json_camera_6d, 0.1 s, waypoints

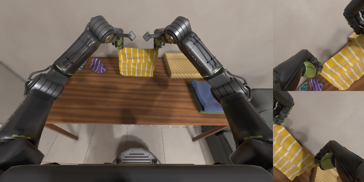R 111 -249 557, 0 29 96, -16 -95 28, 0, tips 14 37 125, 20 49 125, 5 49 125, -12 46 121, -28 49 109. L -88 -250 555, 0 28 96, -16 95 -28, 0, tips 14 -41 124, 22 -48 125, 4 -51 126, -13 -47 121, -27 -49 109. Base. Head 0 52. Camera 1353, 0 -61 -79
{"right": {"position": [0.111, -0.249, 0.557], "rotation": [-0.988, 0.149, -0.042, -0.155, -0.946, 0.284], "gripper": 0.000, "thumb": [0.014, 0.037, 0.125], "index": [0.020, 0.049, 0.125], "middle": [0.005, 0.049, 0.125], "ring": [-0.012, 0.046, 0.121], "little": [-0.028, 0.049, 0.109]}, "left": {"position": [-0.088, -0.250, 0.555], "rotation": [0.987, 0.156, -0.045, -0.162, 0.946, -0.281], "gripper": 0.000, "thumb": [0.014, -0.041, 0.124], "index": [0.022, -0.048, 0.125], "middle": [0.004, -0.051, 0.126], "ring": [-0.013, -0.047, 0.121], "little": [-0.027, -0.049, 0.109]}, "base": [0.000, 0.000, 0.000], "head": [0.000, 0.906]}

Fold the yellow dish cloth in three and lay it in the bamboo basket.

{"right": {"position": [0.111, -0.248, 0.557], "rotation": [-0.988, 0.149, -0.042, -0.155, -0.946, 0.284], "gripper": 0.000, "thumb": [0.017, 0.057, 0.117], "index": [0.020, 0.039, 0.121], "middle": [0.005, 0.045, 0.123], "ring": [-0.012, 0.047, 0.121], "little": [-0.028, 0.048, 0.109]}, "left": {"position": [-0.088, -0.250, 0.555], "rotation": [0.987, 0.156, -0.045, -0.162, 0.946, -0.281], "gripper": 0.000, "thumb": [0.017, -0.058, 0.117], "index": [0.020, -0.038, 0.121], "middle": [0.005, -0.044, 0.123], "ring": [-0.013, -0.047, 0.122], "little": [-0.027, -0.049, 0.109]}, "base": [0.000, -0.001, 0.000], "head": [0.002, 0.905]}
